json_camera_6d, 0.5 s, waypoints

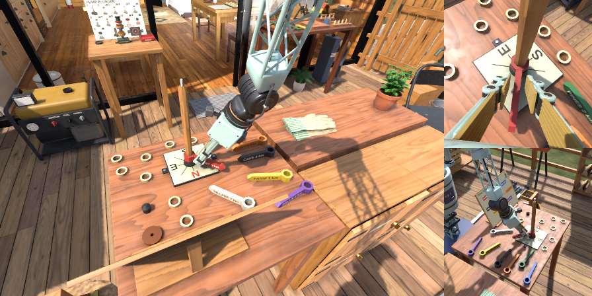R -73 31 785, -49 51 71, 36 -62 70, 34. Base. Camera 617, 3 -74 -68
{"arm": {"position": [-0.073, 0.031, 0.785], "rotation": [-0.797, -0.592, -0.120, 0.358, -0.623, 0.696], "gripper": 0.034}, "base": [0.000, 0.000, 0.000]}

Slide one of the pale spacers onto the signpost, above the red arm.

{"arm": {"position": [-0.057, 0.013, 0.762], "rotation": [-0.797, -0.592, -0.120, 0.358, -0.623, 0.695], "gripper": 0.034}, "base": [0.000, 0.000, 0.000]}
